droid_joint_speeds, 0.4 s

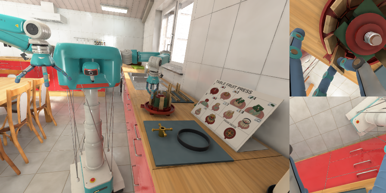R joints 105 74 -88 122 111 -82 -30, 372 -241 245, 1 0 -100, -13 99 0, 126, tips 0 -95 108, 95 0 109, 0 95 109, -93 0 110. L joints 63 82 -63 124 -84 91 116, 344 350 141, -13 6 -99, 48 88 -1, 2, tips 0 7 122, 76 0 121, 0 -8 122, -75 0 122. Torso joints 533. Base. Camera 1104 -155 416, -81 48 -32, 49 87 8

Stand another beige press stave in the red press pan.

[0.00, 0.00, 0.00, 0.00, 0.00, 0.00, 0.00, 0.00, 0.000, 0.000, 0.000, 0.000, 0.000, 0.000, 0.000, 0.000, 0.000, 0.000, 0.000, 0.000, -0.05, -0.02, -0.03, -0.01, -0.06, -0.04, 0.00, 1.00, 0.000, 0.000, 0.000, 0.000, 0.000, 0.000, 0.000, 0.000, 0.000, 0.000, 0.000, 0.000, 0.000, 0.000, 0.000, 0.000]
